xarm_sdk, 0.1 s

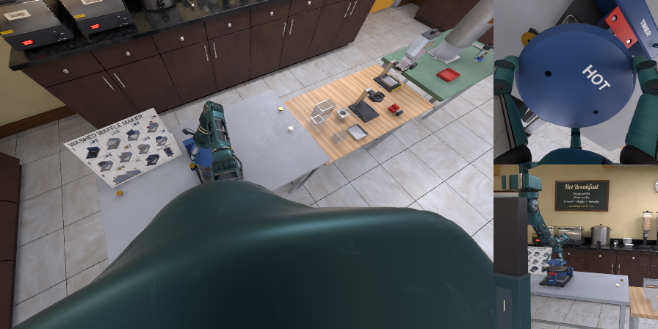R 547 38 184, 4 2 -100, 43 -91 -1, 148, tips 0 -93 147, 81 47 146, -81 47 146. Base. Camera 89 -18 905, 41 -13 -90, -30 -95 0
arm.set_servo_cartesian([546.8, 38.2, 184.3, -179.6, -2.4, 25.1])
arm.set_gripper_position(850)
arm.move_thumb(0.0, -93.5, 146.7)
arm.move_index(80.8, 46.6, 146.3)
arm.move_middle(-81.0, 46.7, 146.2)
base.move(0.0, 0.0, 0.0)

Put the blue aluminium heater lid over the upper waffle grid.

arm.set_servo_cartesian([541.2, 37.7, 181.2, -179.2, -1.1, 25.4])
arm.move_thumb(0.0, -49.5, 154.6)
arm.move_index(44.8, 12.6, 154.4)
arm.move_middle(-48.0, 15.8, 155.2)
